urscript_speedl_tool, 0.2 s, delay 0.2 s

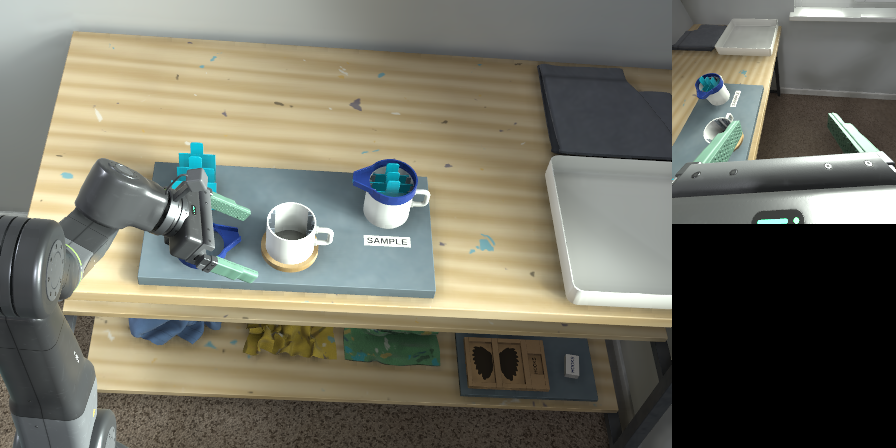R -37 1174 866, 80 59 9, 15 -5 -99, 110. Base. Camera 1512, 7 79 61, 100 -9 0

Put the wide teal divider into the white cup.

speedl(in_tool([0.001, 0.001, 0.002, 0.00, 0.00, 0.00]), a=5)
rq_move(0)
set_base([0.002, 0.029, 0.00])
